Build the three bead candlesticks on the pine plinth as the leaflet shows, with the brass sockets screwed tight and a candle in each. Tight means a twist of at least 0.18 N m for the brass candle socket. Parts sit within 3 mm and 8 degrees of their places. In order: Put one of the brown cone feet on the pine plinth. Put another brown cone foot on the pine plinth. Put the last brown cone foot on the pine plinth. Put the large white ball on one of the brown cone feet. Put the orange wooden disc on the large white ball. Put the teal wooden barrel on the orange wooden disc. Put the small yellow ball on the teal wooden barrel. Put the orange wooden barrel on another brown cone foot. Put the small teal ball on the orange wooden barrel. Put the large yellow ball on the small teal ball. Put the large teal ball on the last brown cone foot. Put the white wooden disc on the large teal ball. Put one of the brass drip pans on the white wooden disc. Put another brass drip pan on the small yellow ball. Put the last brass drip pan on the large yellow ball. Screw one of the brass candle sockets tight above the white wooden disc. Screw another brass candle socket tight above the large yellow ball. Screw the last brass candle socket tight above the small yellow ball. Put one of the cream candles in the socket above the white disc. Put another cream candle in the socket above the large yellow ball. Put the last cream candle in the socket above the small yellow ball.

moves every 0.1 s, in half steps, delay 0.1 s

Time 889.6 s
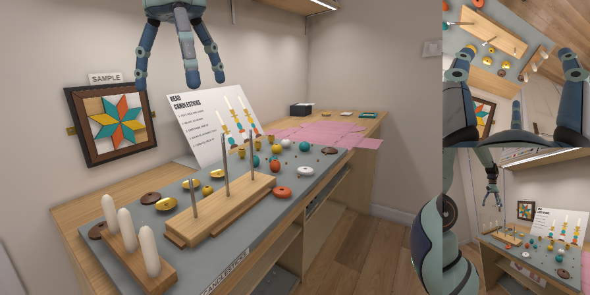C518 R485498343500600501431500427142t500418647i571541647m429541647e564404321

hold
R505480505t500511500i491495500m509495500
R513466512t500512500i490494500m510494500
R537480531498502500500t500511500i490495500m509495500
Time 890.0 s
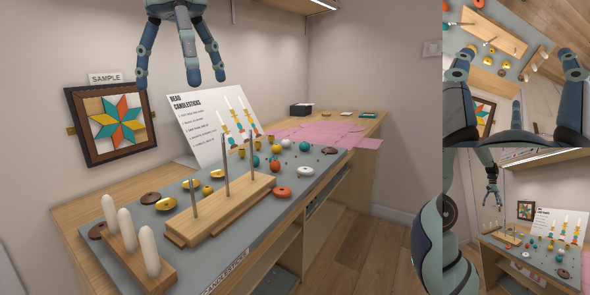C518 R485496343500600500431500427142t500420647i569540647m431540647e564404321

R564504552498504498500t500507499i491495499m509495499
R574522562500508498500t500506500i491495500m509495500
R576532562502510500500t500505500i491494500m509495500
R574538562502512500500t500506500i490494500m510494500
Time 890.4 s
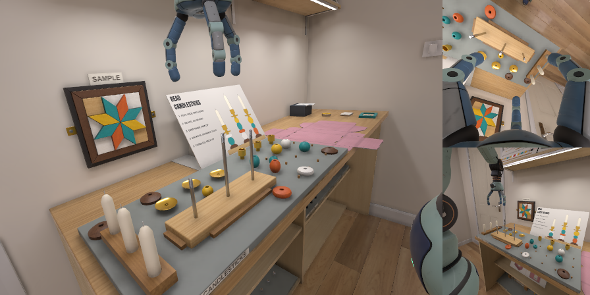C518 R497496353500600499429499430114t500434647i556532647m444532647e571402321

R574540560500514500500t500507500i490494500m510494500
R574542562500514498500t500508500i490494500m510494500
R574544562502514498500t500508500i490494498m510494499
R572546561502514500500t500508500i490494495m510494495
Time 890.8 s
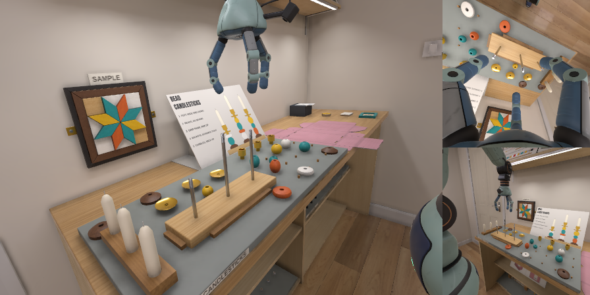C518 R513504367499600499422499437091t500442647i544525647m455526647e575401322

R572546561502514500500t500508500i490494491m510494491
R572544561502514498500t500508500i495497494m505497494
R572544561502514498500t500511495i496498494m504498494
R571546559502514500500t500512492i497498495m504498495
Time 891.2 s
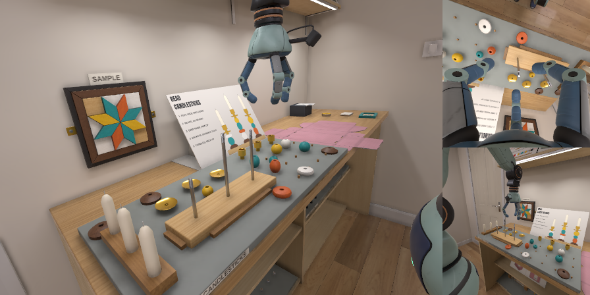C518 R529514380499600499416499445066t500451647i532518639m467519640e575402326

R572546561502514500500t500511490
R572544561502514498500t500505494
R572544561502514498500t500503496m500500499
R572546561502514498500t500501498
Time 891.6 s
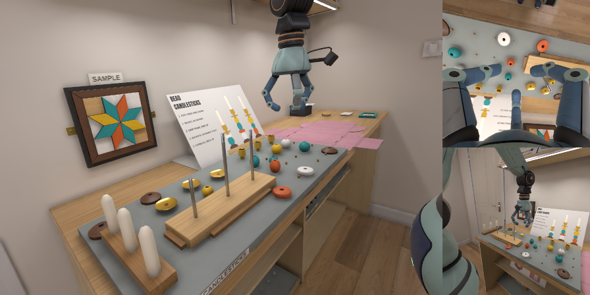C518 R544524394499600499411499455052t500465637i529516635m471517635e574405335

R572546561502514500500t500502501i496498498m504498498
R569544559502514500500t500499502i500501500m499500500
R572546561502514498500t500501499i499500500m501500500
R570546561502514498500i502501501m498501501
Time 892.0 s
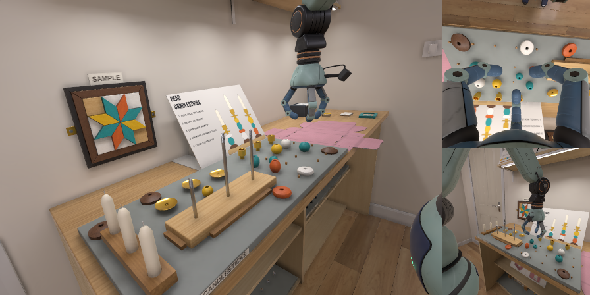C518 R560534407499600499407499464049t500466637i527516633m473516634e575410348

R570546561502514500500
R572548561502514500500t500500499
R571550559502512498500
R569550557502510498500
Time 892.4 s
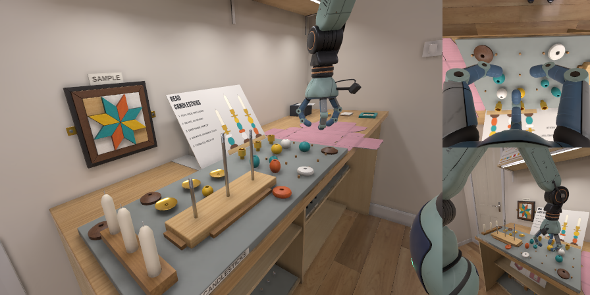C518 R576544420499600499403499474050t500467635i529516634m471517634e579417362

R562550555502506500500
R548544543502504500500
R532536528
R517520513
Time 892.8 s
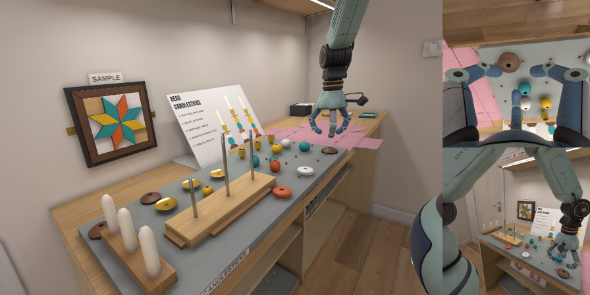C518 R589555432499600499402499480051t500467635i529516634m471517635e585427375

hold
R500500500
hold
R498504502
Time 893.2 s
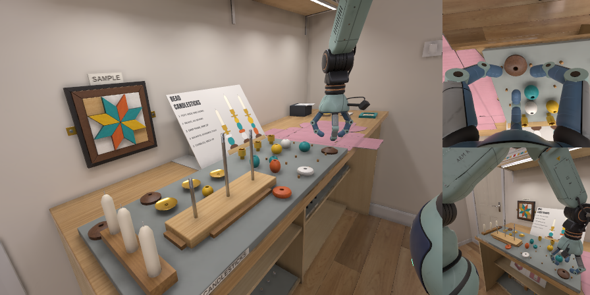C518 R591557434500600500402500480051t500467635i529516634m471517635e586429377

R499520504
R497538505
R496546503
R498544500
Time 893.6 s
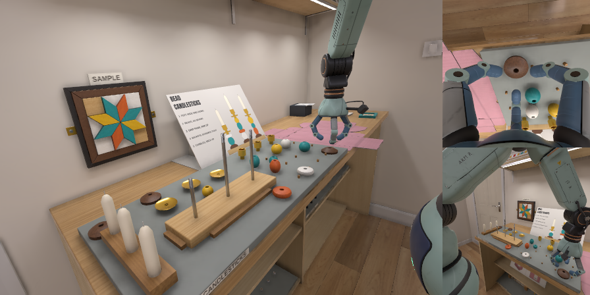C518 R591562434500600500402500480051t500467635i529516634m471517635e586432379

R500536500
R500524500
hold
R500502500
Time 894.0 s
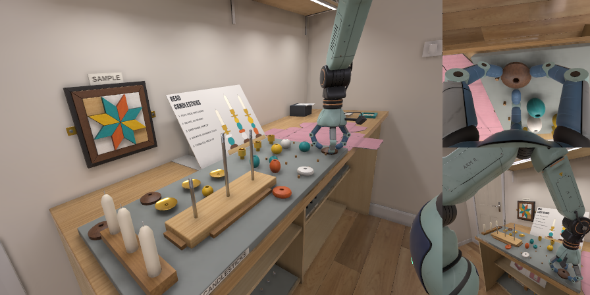C518 R591569434500600500402500480051t500467635i529516634m471517635e586437383

R500500500t500503498i497498498m503498498
Rt500503499i497498499m503498499
Rt500503498i497499498m503499498
Rt500501500
Rt500502499i497499499m502499499
Ri496498498m503498498
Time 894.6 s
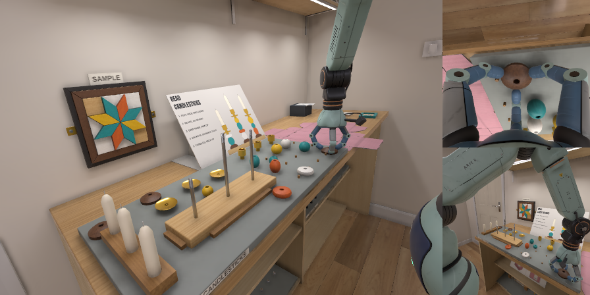C518 R591570434500600500402500480046t500469633i527516633m473516633e586437383

Rt500503498
hold
hold
R500494500
R500488500
